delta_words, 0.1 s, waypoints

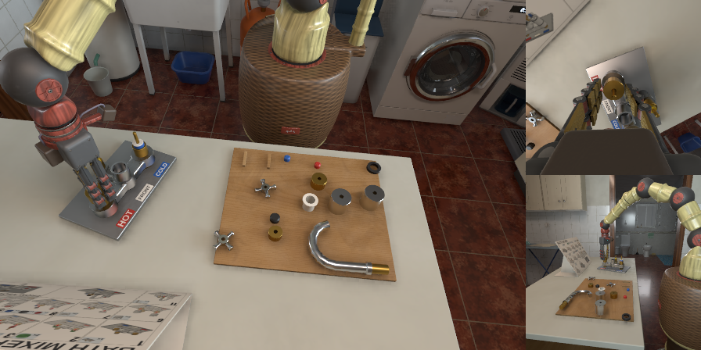R -324 579 383, -4 100 -2, -79 -2 62, 47. Camera 686, 4 80 60, 100 -5 0

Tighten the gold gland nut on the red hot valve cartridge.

R near 1 tipaway 1 ccw 37 tipleft 1
